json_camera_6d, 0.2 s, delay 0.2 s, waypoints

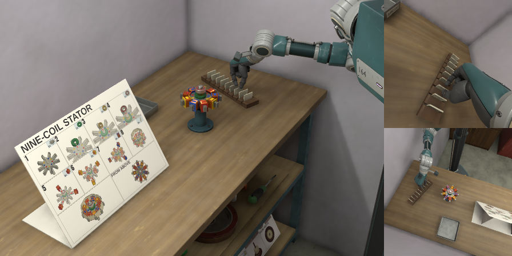R 171 -161 2045, 1 84 55, -60 -43 67, 3, tips 15 34 124, 16 60 125, 6 43 74, -10 40 66, -22 39 60. Base. Camera 1858, -1 -83 -55
{"arm": {"position": [0.171, -0.161, 2.045], "rotation": [-0.801, 0.337, -0.495, -0.599, -0.432, 0.675], "gripper": 0.003, "thumb": [0.015, 0.034, 0.124], "index": [0.016, 0.060, 0.125], "middle": [0.006, 0.043, 0.074], "ring": [-0.010, 0.040, 0.066], "little": [-0.022, 0.039, 0.060]}, "base": [0.000, 0.000, 0.000]}

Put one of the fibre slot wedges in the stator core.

{"arm": {"position": [0.172, -0.151, 2.052], "rotation": [-0.800, 0.337, -0.496, -0.599, -0.432, 0.674], "gripper": 0.000, "thumb": [0.015, 0.041, 0.124], "index": [0.016, 0.055, 0.125], "middle": [0.006, 0.043, 0.073], "ring": [-0.010, 0.040, 0.066], "little": [-0.021, 0.039, 0.059]}, "base": [0.000, 0.000, 0.000]}
